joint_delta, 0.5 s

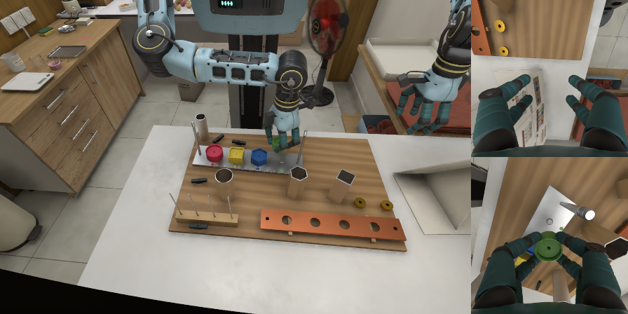R joints 65 -7 -91 83 65 -89 57, 341 127 117, 0 -1 -100, 84 54 -1, 19, tips 19 -19 130, 19 16 130, -19 15 130, -19 -18 130. L joints 90 111 -101 126 -97 81 -159, 294 452 194, 0 0 -100, -100 -10 0, 55, tips 18 36 130, 19 -36 131, -19 -36 131, -19 36 131. Torso joints 785. Base. Camera 816 97 608, -63 -14 -76, -16 99 -4

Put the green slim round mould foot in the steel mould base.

R438462454411451568504485t499509497i500483493m501485494r500518493 L500500500500500500500501t500500500i500500500m500499500r500500500 B500500500
